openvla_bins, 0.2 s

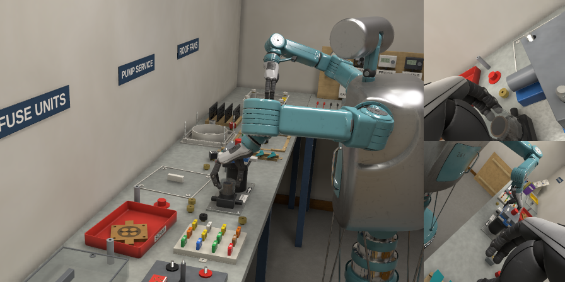R 231 -172 1944, -4 95 32, -26 30 -92, 34, tips 15 22 124, 24 71 125, 6 71 125. L 51 132 1551, -4 94 33, 99 -1 13, 42, tips 16 -18 125, 25 -75 126, 6 -75 126. Base. Camera 699, 4 -95 -32

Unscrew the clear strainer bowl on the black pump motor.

128 128 128 128 128 128 90 128 128 128 128 128 128 128 128 128 128 128 128 128 126 128 117 128 130 128 128 126 128 128 126 128 128 128 128
